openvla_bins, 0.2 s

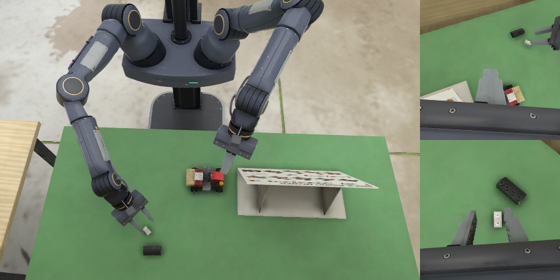R -226 291 1099, 42 70 58, -66 67 -34, 40. L 44 84 918, -28 82 49, -90 -40 16, 0. Base. Camera 1214, 3 -44 -90

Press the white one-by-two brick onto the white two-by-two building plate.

122 140 145 127 133 137 92 128 128 128 128 128 128 0 128 128 128
